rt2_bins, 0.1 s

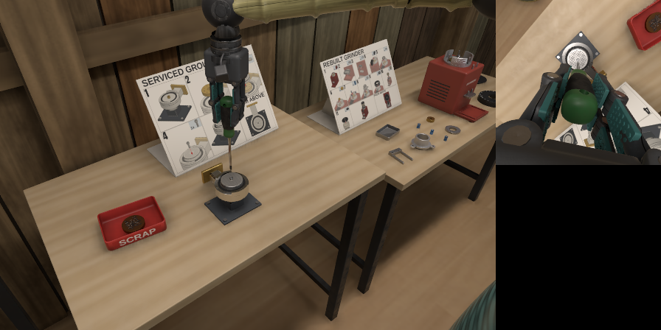R 777 118 287, -2 3 -100, 67 74 1, 31. Camera 77 317 704, 74 -26 -62, -34 -94 -2

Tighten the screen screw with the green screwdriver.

0 128 128 124 128 128 128 206
